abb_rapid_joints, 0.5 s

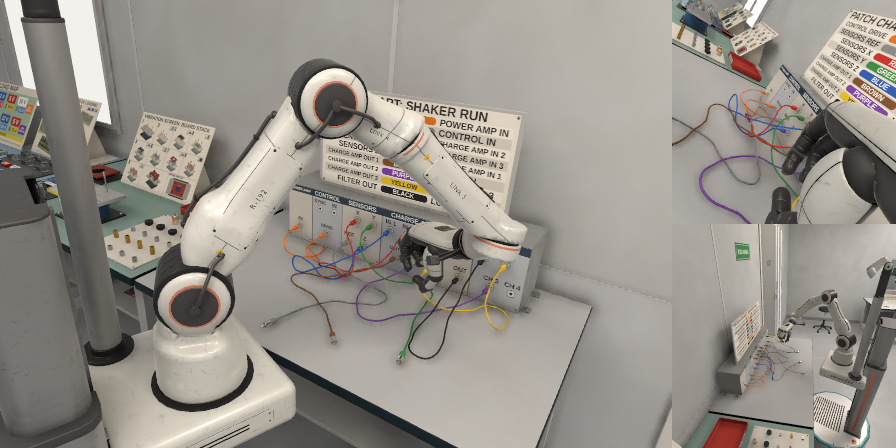R joints 20 29 104 -95 -89 76, 575 30 128, 4 34 -94, 19 92 34, 7, tips 24 46 154, 25 87 157, 9 61 105, -14 57 94, -30 55 84. Torso joints 501. Base. Camera -153 -669 705, 54 74 -41, 82 -58 3
MoveAbsJ [20.3,29.4,103.8,-94.9,-89.2,75.9], vmax, fine, tool0;
g_MoveTo 6.8;
Set_thumb [24.1,46.2,154.4];
Set_index [25.0,87.0,156.5];
Set_middle [9.2,61.4,104.7];
Set_ring [-14.1,56.9,94.1];
Set_little [-29.9,55.1,84.4];
Set_torso [501.5];
Set_base [0.0,0.0,0.0];

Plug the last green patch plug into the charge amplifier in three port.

MoveAbsJ [15.8,39.4,89.6,-120.0,-104.8,77.5], vmax, fine, tool0;
g_MoveTo 6.9;
Set_thumb [24.2,46.2,154.4];
Set_index [24.8,86.5,156.4];
Set_middle [9.1,61.6,105.0];
Set_ring [-14.2,57.4,93.7];
Set_little [-29.4,55.0,84.4];
Set_base [0.0,0.1,0.0];
